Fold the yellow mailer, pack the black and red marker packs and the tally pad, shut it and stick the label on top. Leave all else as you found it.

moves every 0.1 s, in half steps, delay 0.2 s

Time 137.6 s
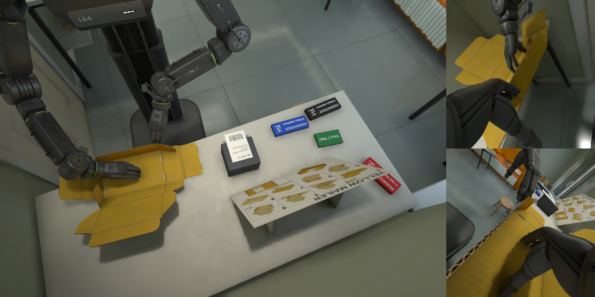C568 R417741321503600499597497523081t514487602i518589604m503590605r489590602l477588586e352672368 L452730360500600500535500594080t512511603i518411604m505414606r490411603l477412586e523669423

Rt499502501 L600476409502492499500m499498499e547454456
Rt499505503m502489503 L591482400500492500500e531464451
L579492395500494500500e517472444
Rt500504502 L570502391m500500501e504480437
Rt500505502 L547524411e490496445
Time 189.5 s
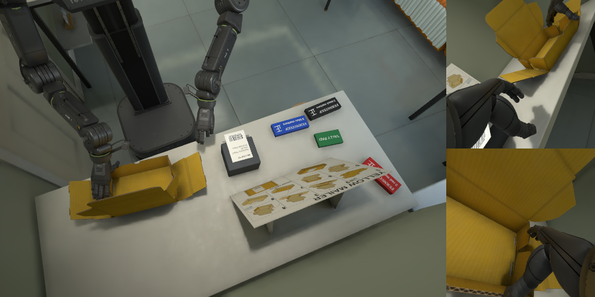C568 R412731309500600496492496400081t514469589i517611589m503611591r489611588l474605571e358682386 L488726356498599486511514598051t513493605i520428605m505428605r492466556l482467550e515663452

Rt499501500
hold
Rt498501501
Rt499502503i500497503m500498502r500498502l500499501
R496504497t499505505m500498501
R496504493t500510508i500494504m500496502r500494505l501497504
R495502491t500506504i500497502m500499500
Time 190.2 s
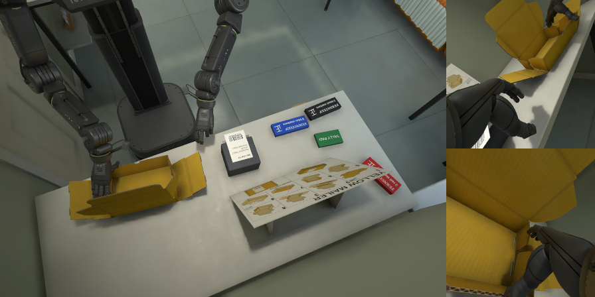C568 R412730309500600496492496400081t513469590i517609590m503609592r489609589l475603573e358682386 L488726356498599486511514598051t513493605i520428605m505428605r492466556l482467550e514663452

R495502491
R498498492t500502501i500500501m500500501r500498501l501499501
Rt500502502i500499501m500499501r500499501
R498494496t500503502i500498501m500498501r500499501l500499501
R498494496t500505503i500496502m500497501r500498502l500498502
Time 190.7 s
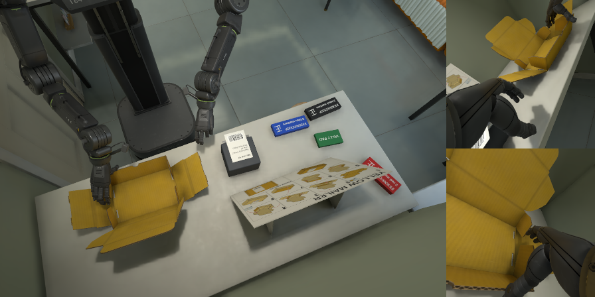C568 R412731307499600496492496400081t513475594i517606593m503608593r489604593l476600575e358682385 L488726355498599486511514598051t513493605i520428605m505428605r492466556l482467550e514663452

Rt500498499i500499501m500499501
Rt500500501i500498502m500497503
Ri500498502m500497503
Rt500501501i500499501m500498502
Rt500511505i500494503m500497501
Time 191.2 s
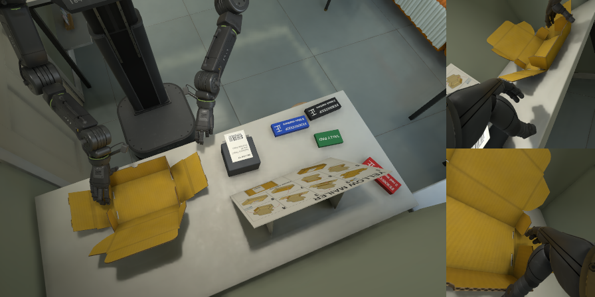C568 R412730307499600496492496400081t513477596i517603595m503604596r489602595l476599577e359682385 L488727355498599486511514598051t513493605i520428605m505428605r492466556l482467550e514663452

R498496501t500497498i500502499m500502499r500503497l500503497 L490500503t500502500i500498500m500498500
R498484501 L453506504497498499500
R498470501t500491494i500505496m500504498r500504497 L409512506496496500500t500503500i500497500m500497500e455546500
R498454501t500493495i500506495m500505496r500505496l499504496 L376516507493496499500t500503500i500497500m500497500e436562501
R499446498t500497497i500503498m500502498r500502498l499502498 L365516508491496500500t500504500i500497500m500497500
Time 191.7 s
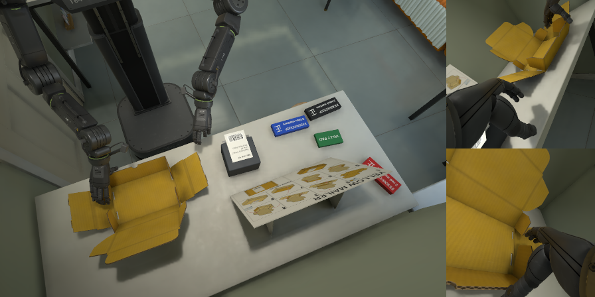C568 R412728307499600496492496400081t513475595i517604595m503605596r489605592l475601575e358682385 L481728356498599485510515598055t513494605i520426605m506426605r492466556l482467550e511667452

R510446475509496500500t500496496i500505496m500504496r500504496l499504496 L363518509492496502500t500504500i500497500m500497500
R524454445518492500500 L366518505494496501500t500502500i500499500m500499500
R541466412529488499500r500503498e568430405 L371518489496500500500
R548474400533488499500e580402388 L377514466496504500500t500499500i500502500m500503500
R534482425524490499500e560416414 L384512444497508499500t500497500i500503500
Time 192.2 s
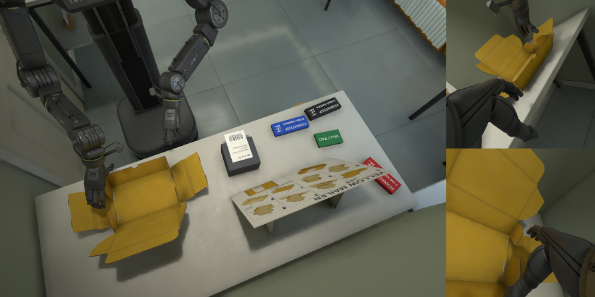C568 R414719301500600502495502400081t513469589i517610590m503610591r489610588l475604571e360679380 L455731357498598481508519598063t513499605i520423605m506423605r492466556l482467550e497678453

R517488462 L388510429498510501500i500504500m500505500
L390508424500512500500t500497500i500504500
L396506427500512500500t500497500
L427502449500510500500
Lt500499500i500501500m500502500
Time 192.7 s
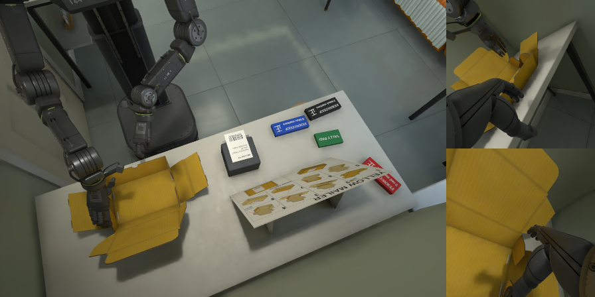C568 R419716290500599516500516401081t513469589i517610589m503610590r489611588l474604571e371665365 L428734342497598480515520597054t513495605i520428605m506429605r492466556l482467550e474684436

R501498502 L493500495t500491500i499505500m500505499r500500498l501500499
L503498501498500501500t500501500i499500500m500500499r500500499l501500500
Lt500493500i500503500m500502500l500500499
Lt500502500i501498500m500497501r500500501l500500501
hold
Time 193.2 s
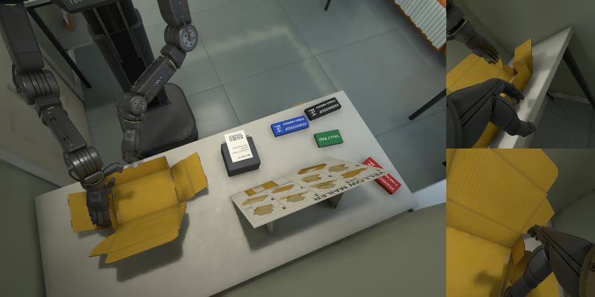C568 R420716290500599516500516401081t513469589i517610589m503610590r489611588l474604571e371665365 L423735338496598480517521596047t513491605i519431606m506431605r492466555l482467549e470683432

Lm500498500
L502500504i500499500
hold
L502498504
hold
hold
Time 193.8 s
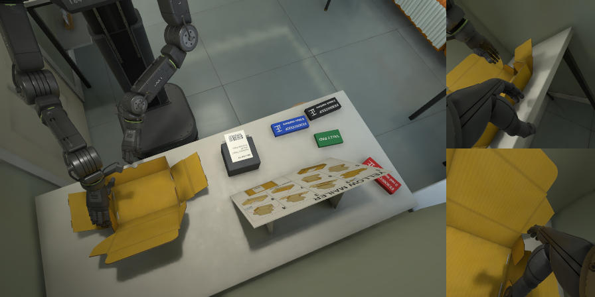C568 R419716290500599516500516401081t513469589i517610589m503610590r489611588l474604571e371665365 L423735339496598480517521596050t513492605i520429606m506429605r492466556l482467550e470683432

L501498502
hold
R498498505 L500498504e506496495
R497498508 L497498508 B502501499
R493498513 L493498513 B506502498
R492500515 L490500516500498500500 B509504498
R491500518 L488502520 B511505497
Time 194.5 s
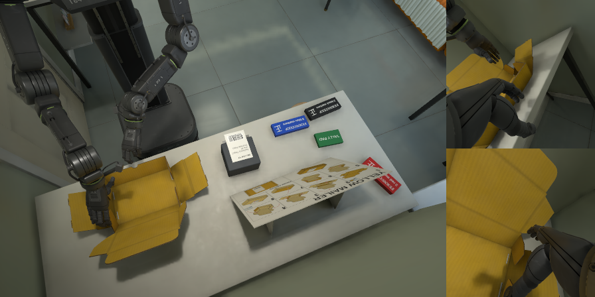C568 R419716290500599515500515401081t513469589i517610589m503610590r489611588l474604571e371666365 L423734339496598479517521596050t513492605i520429606m506429605r492466556l482467550e472683431

R489500523500498500500 L485500523 B512505496
R488498529 L482498527 B513505496
R485498528 L482498527500498500500 B513506496
R486498525500498500500 L484500526 B513506496
R489498523 L487498522 B511504497
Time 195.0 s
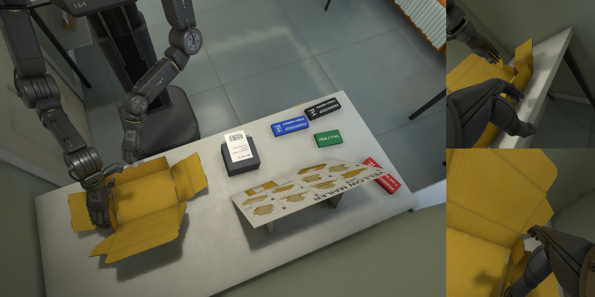C568 R419716289500599515500515401081t513469589i517610589m503610590r489611588l474604571e370669364 L424735338496598479517521596050t513492605i520429606m506429605r492466556l482467550e474684430

R490498521 L489498519 B509503498
R492498515 L489498514 B506502499
R494498510
hold
hold
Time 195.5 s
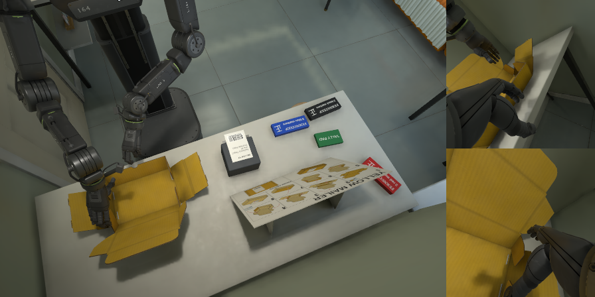C568 R419716289500599515500515401081t513469589i517610589m503610590r489611588l474604571e368672363 L424735338496598480517521596050t513492605i520429606m506429605r492466556l482467550e476686428

hold
hold
R501520497500498500500 L503500492500498500500
R501538497 L505500484
R500544500 L504500485
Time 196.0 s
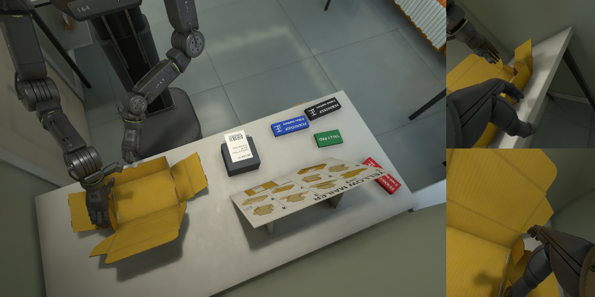C568 R419716290500599515500515401081t513469589i517610589m503610590r489611588l474604571e368672363 L423735338496598480517521596050t513492605i520429606m506429605r492466556l482467550e476686428

R499536503 L503498492500498500500
R497526508
R497518513 L501498502
R495510521 L503498496
R494506528 L505500488
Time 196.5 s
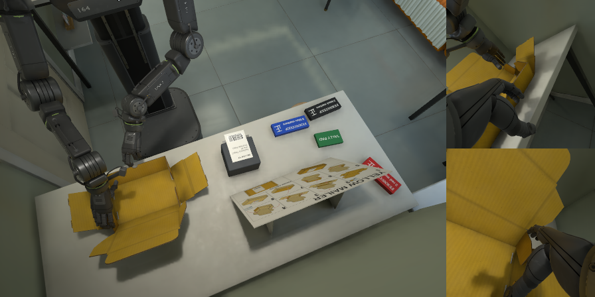C568 R419725290500599515501515401081t513469589i517610589m503610590r489611588l474604571e370673364 L424735336497598480516520597050t513492605i520429606m506429605r492466556l482467550e475685427

R494504532 L507498483
R494506532m500499502 L507498483
R494508532m500498502 L507498483
R494510532m500496503 L509498482
R493514530 L509500482
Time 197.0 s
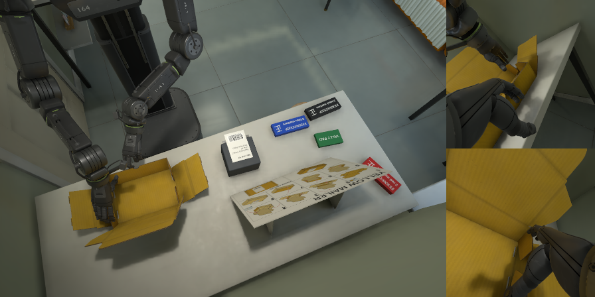C568 R418725295500599514501514401081t513469589i517610589m503614588r489611588l474604571e366676368 L425734333497598480516521597050t513492605i520429606m506429605r492466556l482467550e475684424

R492516529m500494504 L507500483
R493514522m501493505 L505500488m499499500
Rm501492506
hold
Rm501494505
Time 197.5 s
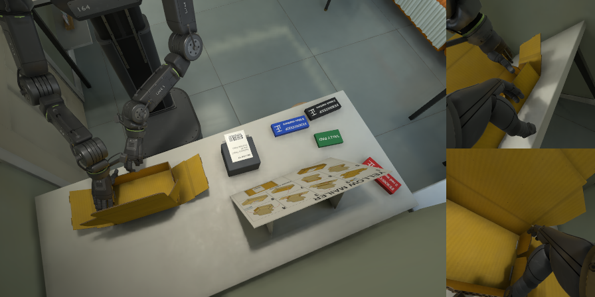C568 R416727300500599513500513401081t513469589i517610589m503612590r489611588l474605571e363678372 L426735330497598480516521597050t513492605i520429606m505429605r492466556l482467550e475683422

Lm500499500
hold
R501510502
Rm502495504 L499500498
Lm501499500
hold
Rm502496504
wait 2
R496516504497492499500
R493524504487488500500
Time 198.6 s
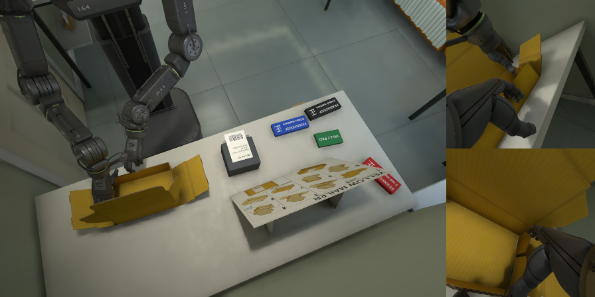C568 R416727300500599512500512401081t513469589i517610589m503610591r489611588l474605571e363678372 L426735329497598480516521597050t513492605i520429606m506429605r492466556l482467550e475683421

R494530505477488498500m503497503
R496530504477494498500 Lm499499500
R498524505486496498500 L498500505
R500518504496498500500 L496500515
R501512502m501495503 L493500526
